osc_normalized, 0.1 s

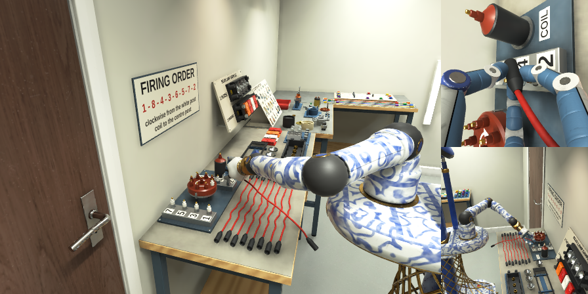R 609 -110 91, 60 -63 -50, -33 37 -87, 10, tips 0 -16 147, 10 8 146, -9 5 146. Base. Camera 271 894 623, 32 -87 -37, -94 -34 -3

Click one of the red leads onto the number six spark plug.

[0.013, -0.003, 0.039, 0.112, 0.034, -0.024, 0.82, 0.000, 0.000, 0.000, 0.000, 0.000, 0.000, 0.000, 0.000, 0.000, 0.000, 0.000, 0.000]
